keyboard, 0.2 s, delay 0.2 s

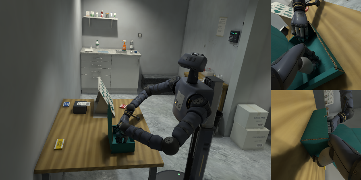R -67 839 1368, -60 75 -27, 21 -18 -96, 13, tips 11 31 122, 22 57 122, 3 61 123, -12 64 121, -27 67 109. L -17 844 1211, -1 100 1, 20 1 -98, 0, tips 12 -42 121, 22 -47 124, 3 -49 124, -13 -51 122, -28 -53 109. Base. Camera 861, 3 34 94, 100 -8 0

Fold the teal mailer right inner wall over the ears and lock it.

R> a1 r20 i3 q1 l7 x5 L> thumb 0 0 -1
